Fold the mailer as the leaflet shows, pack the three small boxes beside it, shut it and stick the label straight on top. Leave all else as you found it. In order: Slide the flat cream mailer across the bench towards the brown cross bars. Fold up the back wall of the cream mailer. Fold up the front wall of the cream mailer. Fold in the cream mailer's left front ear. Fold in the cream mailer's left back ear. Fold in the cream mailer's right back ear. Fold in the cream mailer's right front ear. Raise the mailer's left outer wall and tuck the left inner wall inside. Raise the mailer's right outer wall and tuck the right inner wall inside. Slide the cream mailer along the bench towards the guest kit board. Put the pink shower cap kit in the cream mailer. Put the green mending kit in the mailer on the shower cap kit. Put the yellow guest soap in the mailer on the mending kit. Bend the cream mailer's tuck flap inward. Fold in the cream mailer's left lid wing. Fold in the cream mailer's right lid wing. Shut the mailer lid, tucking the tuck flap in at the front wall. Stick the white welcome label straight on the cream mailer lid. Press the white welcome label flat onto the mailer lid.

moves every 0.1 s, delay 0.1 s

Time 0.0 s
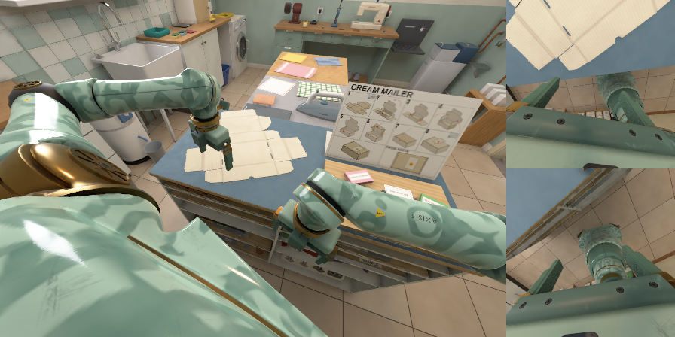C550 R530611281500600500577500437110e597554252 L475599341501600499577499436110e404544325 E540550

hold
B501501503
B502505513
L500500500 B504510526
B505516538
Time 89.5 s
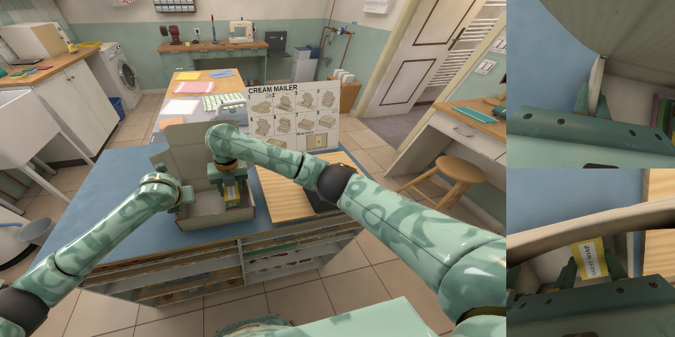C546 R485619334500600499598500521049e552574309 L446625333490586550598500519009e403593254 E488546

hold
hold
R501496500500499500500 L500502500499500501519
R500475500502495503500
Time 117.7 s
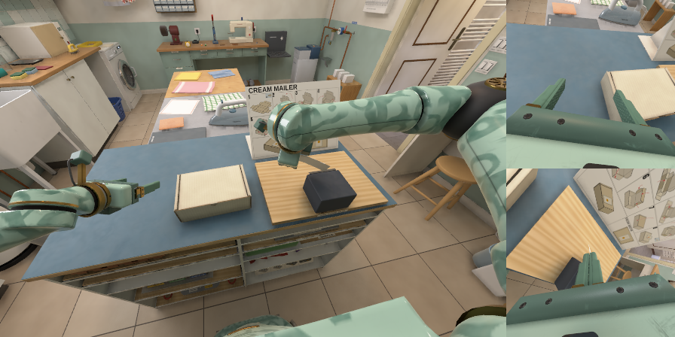C546 R533585347518582555522442578000e595533312 L425595328508562578599500490089e370554232 E488546

R471501491493466501500
R471502490496466501500
R472502490500465502500
R472503490503465503500 L499500502499501502494
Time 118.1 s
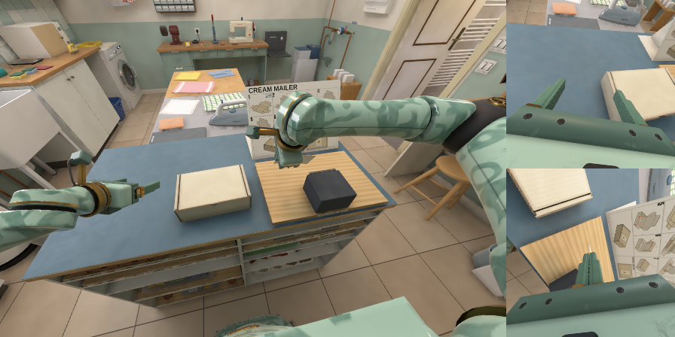C546 R521585343491587548483451585000e598539310 L425596328508562578599500490089e370554232 E488546

R472504491506466505500 L492501514492504511500
R472505491507466506500 L485502527485508521494e510490538
R473506491508467508500 L488503530480513523500
R474506491509468511500 L495504525478517520494
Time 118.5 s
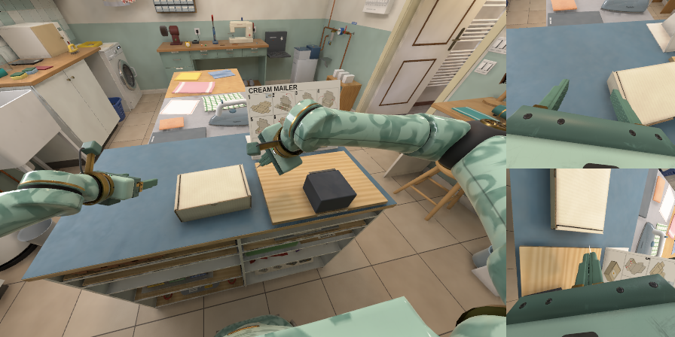C546 R509587339462582543448443564000e602548308 L422597334502570571598514483077e372553240 E488546

R474507491509469515500 L505505517478521515500
R475507491508469517500 L513504512478525511494
R476509491508470518500 L519503507480528507500
R476509490507471519500 L524501504482529504494
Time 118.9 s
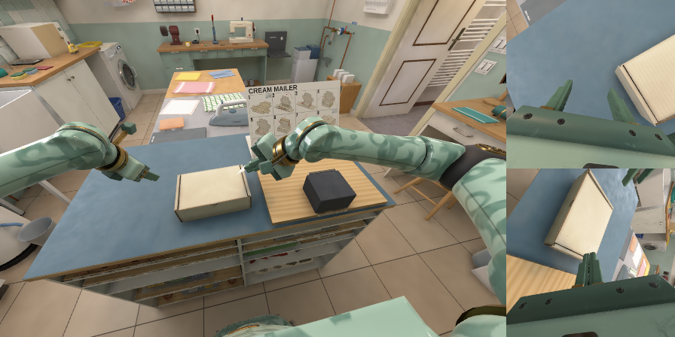C546 R498589335432567528439426529000e606557303 L422599342501589546582526449065e379548258 E488546

R477510491504473520500e493531493 L526500501484530500500
R478510493502475521500e483544491 L527498499486530498494
R478512493500475522500e472552490 L529497498488531495500
R479511492500474522500e460551491 L530495497490531494494
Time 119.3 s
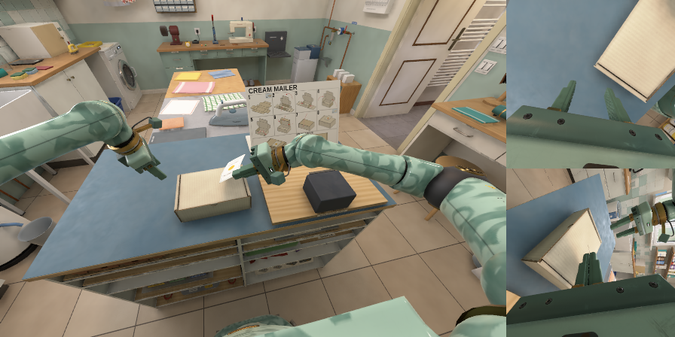C546 R488593332410544500456410503000e603570300 L432599343513597521552511415053e388546269 E488546

R486506493500481517500e467536494 L521496497494522495500
R494501496 L509498498498510497494
hold
L500499499500499500494
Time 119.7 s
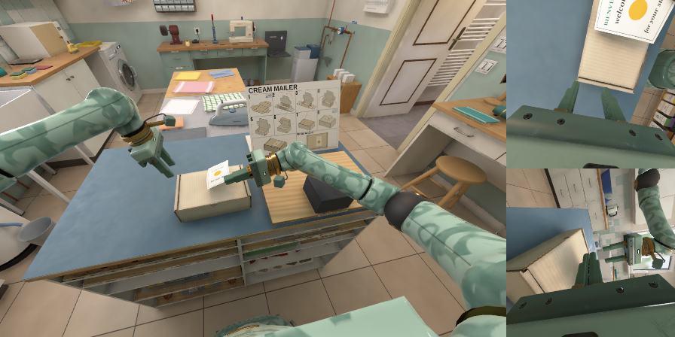C546 R483596330405522477478403495000e592584297 L441597342524597506523500403041e394546274 E488546

hold
L500500500500500500494
hold
L500499499500500500494
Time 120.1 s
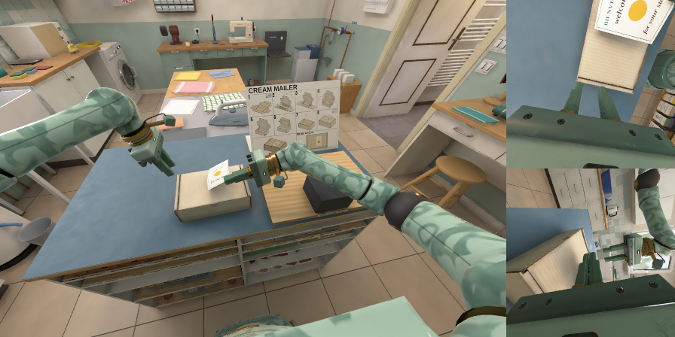C546 R483596330405523477478403495000e592584297 L441597342524597506524500403029e394546275 E488546

hold
L500499500500500500494
hold
L500500499500500500494
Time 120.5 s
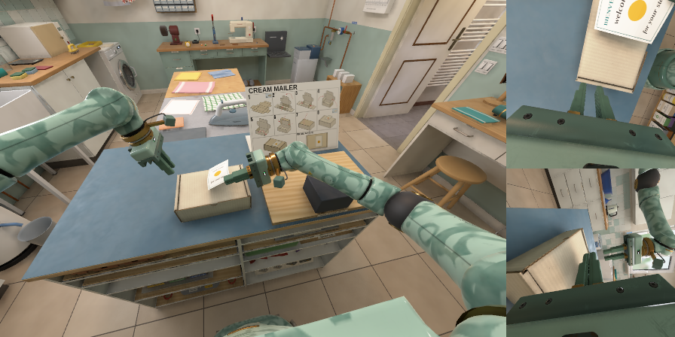C546 R483596330405523477478403495000e592584297 L441597342524597506524500403017e394546275 E488546

L500500499
L500500499500500500497
L500499500
L500499500500500500497
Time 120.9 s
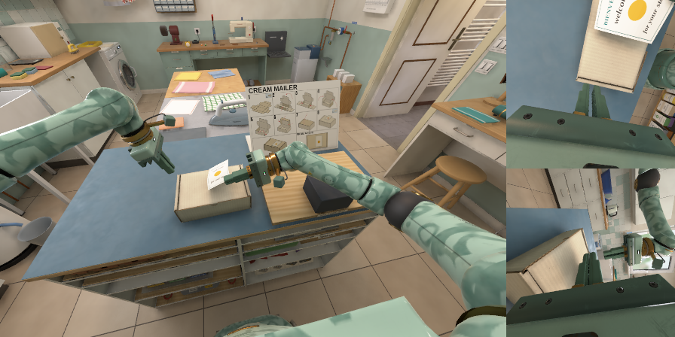C546 R483596330405523477478403495000e592584298 L441597342524597506524500403007e394547275 E488546

hold
R499502499502499501500 L509500502501500502500
R499508498507498502500e493512492 L527502509503499506500
R499513498510498503500e491518488 L542503515505499509500
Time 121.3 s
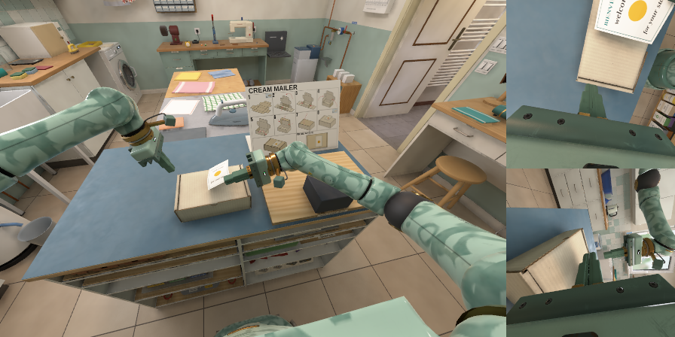C546 R482596330405523477478403494000e592584297 L442597343523597506524500403000e395546275 E488546

R500515499510498502500e492517489 L548503517506500510500
R500514499508498502500e493513491 L545505515506500509500
R499512499506499501500e494511492 L539508513504499508500
R499511498e495509493 L533511510502499507500
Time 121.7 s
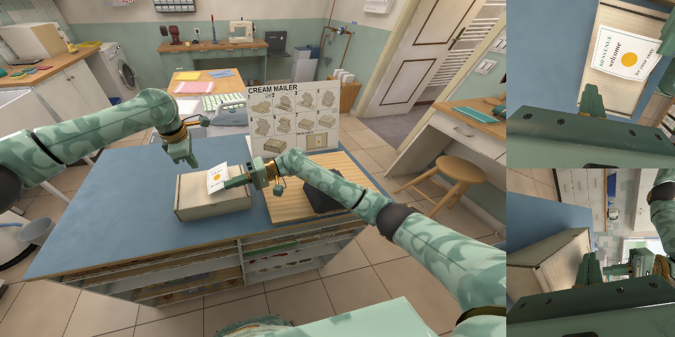C546 R482602329405522477482404480000e588591293 L460599349510599513524511403000e408545285 E488546

R500510499502500500500 L528515507500500507500
R500508500 L520517505499500506500
R500504500 L510517502499499505500
L502514500500499504500
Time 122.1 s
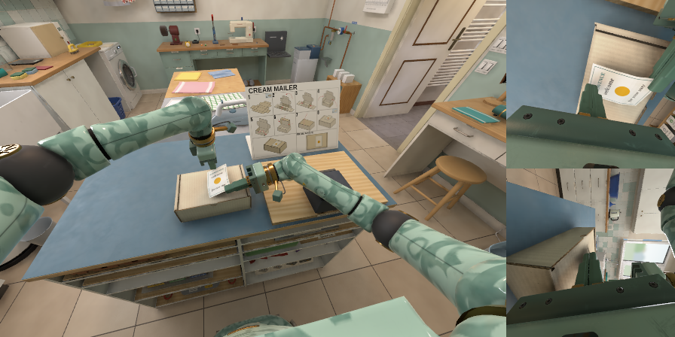C546 R482606329405523477483404477000e586594291 L472605353500599514523513404000e423546291 E488546

L500510499
L500506499
hold
hold
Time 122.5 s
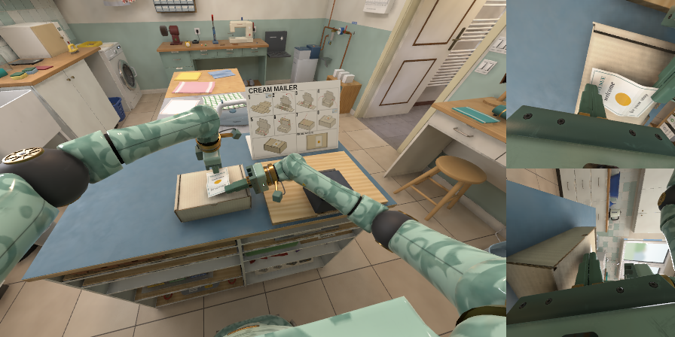C546 R482606329405523478482404477000e586594291 L473610353496599514523514404000e426548291 E488546

hold
L499501500
L499502500
hold
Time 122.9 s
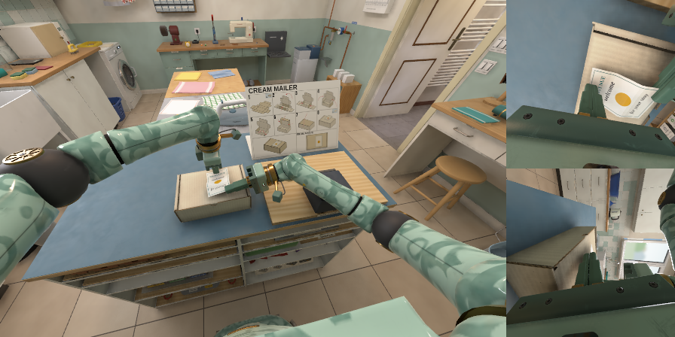C546 R482606330405523478482404477000e586594291 L473610353497599514523514404000e426549291 E488546

L499502500
hold
hold
R499495498500498501518
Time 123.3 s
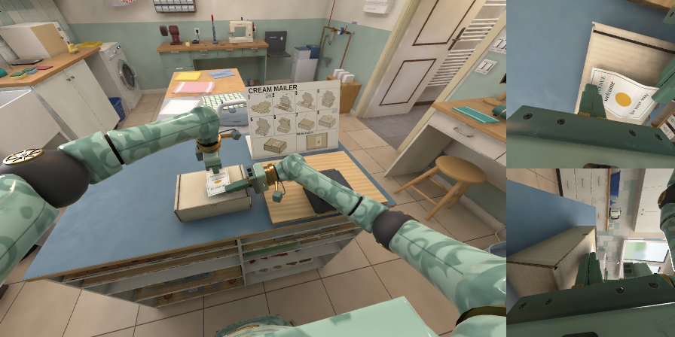C546 R482607330405523478482404477000e586594291 L472610353497599514523514404000e426549291 E488546

R499492498
R501493498
R505497500
R515498503e506502495
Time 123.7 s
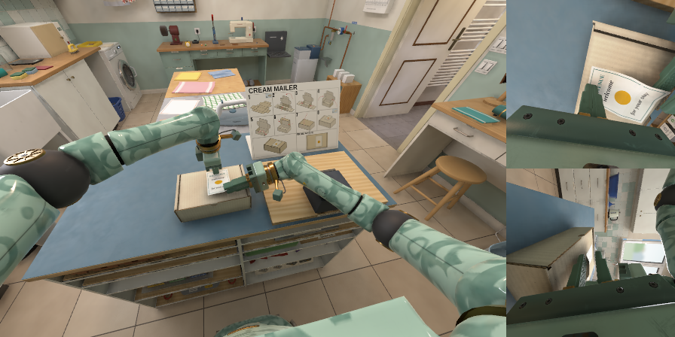C546 R482605329405522477483404477018e586594291 L472611353497599514523514404000e426549291 E488546

R525497505e511502492 L500498500
R533492504e518499491 L500493500
R537486504e520497491 L501488497500500500540
R538483502e522494492 L505489480498500499540
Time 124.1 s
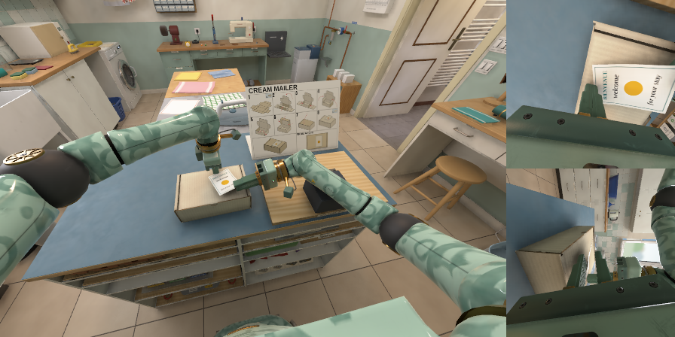C546 R491603331405522477483404477018e591594289 L472610353497599514523514404000e426548291 E488546

R535483502e520494493 L509495463495500499540
R522489501e512497495 L512500453493500499540
R508495500 L511501455493500499540
L507503471496500499530
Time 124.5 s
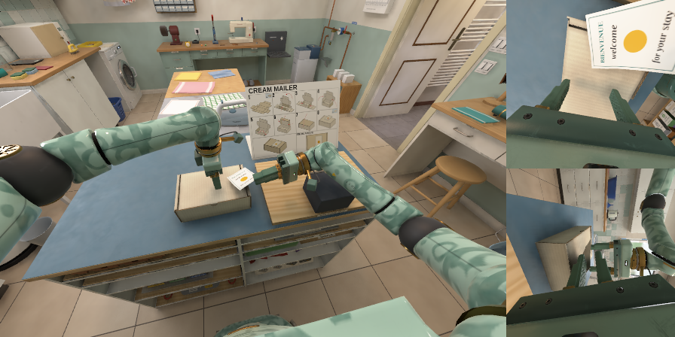C546 R505597332405522477483404476018e599592286 L475607340498600508524509403080e420546290 E488546

L503506488
L501508497
L500508499
L500507499
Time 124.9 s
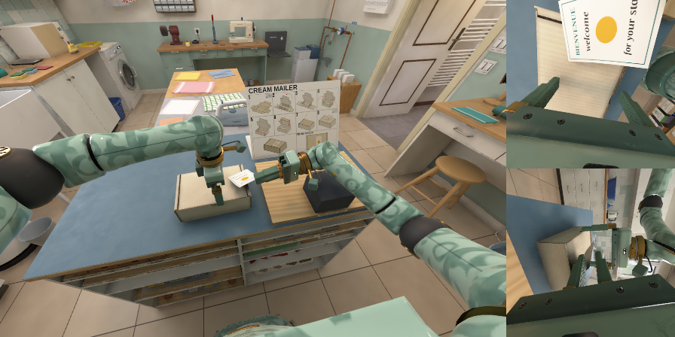C546 R505597332405522477483404477018e599592286 L477610333498600505524505403110e418547289 E488546

L500507499
hold
hold
L500500500
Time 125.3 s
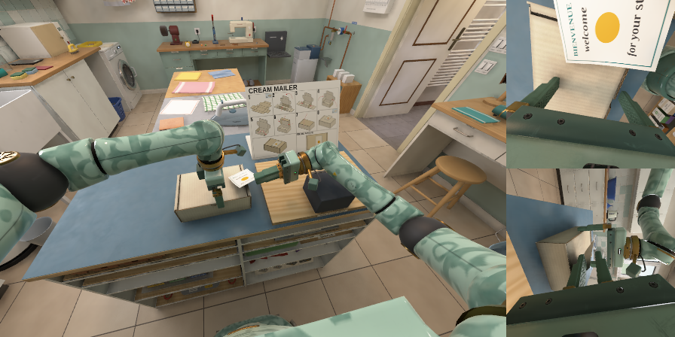C546 R505597332405522477483404477018e599592286 L477612333498600505524505403110e418548289 E488546

hold
R500500500 L500498500
R500502502 L500489500
R500503503500500500496 L497480500500500499496
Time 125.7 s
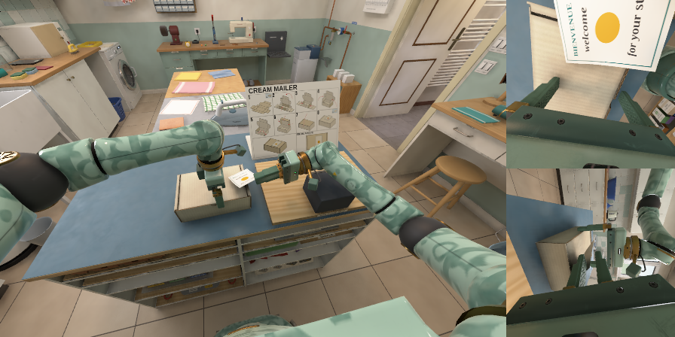C546 R505597332405522477483404477018e598592286 L477612333498600505524505403110e418548289 E488546

R500503503 L483479505500500495500
R500503503501500500496e495504499 L467483510500500491496
Re495504498 L457486513500501489496
R499501500500500500497 L456487513501501488496
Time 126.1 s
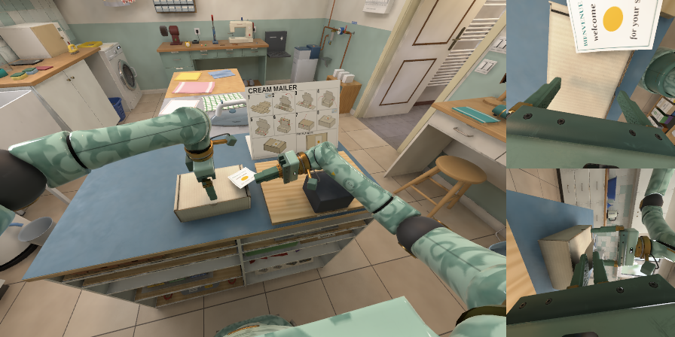C546 R505598334405522477484404476010e597592286 L470605335505600505524504403104e411546286 E488546

L457486513501500489496
R501500499500500500497 L461487511501500490496
L475491507501500493496
L490497503500500497496
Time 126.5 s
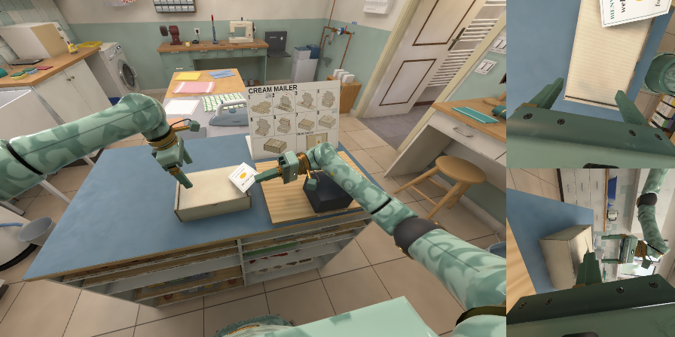C546 R505599334405522477484404476000e596593286 L453599341521598506524501403096e399547279 E488546

L500499500500500500496
L501499500500500501496
L500500499500500500496
L500500499500500500496
